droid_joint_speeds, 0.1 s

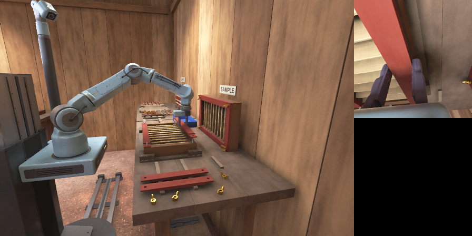R joints -33 56 -43 73 17 77 55, 673 124 110, 0 0 -100, 100 1 0, 34. Torso joints 498. Base. Camera 403 -864 391, 21 95 -23, 98 -21 0

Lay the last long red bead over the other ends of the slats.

[0.02, 0.06, 0.02, -0.02, 0.04, -0.05, 0.01, 0.98, 0.000, 0.000, 0.000, 0.00]
